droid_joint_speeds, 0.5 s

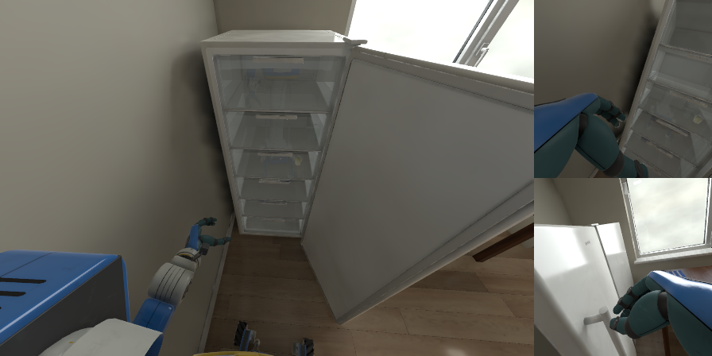R joints 6 79 24 67 127 -90 2, 466 -533 529, -4 82 -57, 100 5 0, 6, tips 15 36 125, 21 57 126, 4 57 126. L joints -35 13 -8 139 -8 -42 86, 414 235 241, 67 -47 -58, -58 -82 0, 75, tips 15 -2 124, 21 -92 125, 4 -92 125. Torso joints 736. Base. Head 12 43. Camera 133 13 782, 71 15 -68, 20 -98 0

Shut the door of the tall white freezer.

[0.15, 0.01, -0.22, 0.45, -0.04, 0.39, 0.37, 0.94, 0.000, 0.000, 0.000, 0.000, 0.000, 0.000, 0.000, 0.000, 0.000, -0.01, -0.01, -0.01, 0.00, -0.01, 0.01, 0.00, 0.21, 0.000, 0.000, 0.000, 0.000, 0.000, 0.000, 0.000, 0.000, 0.000, 0.003, 0.000, 0.000, 0.000, 0.00, 0.00]
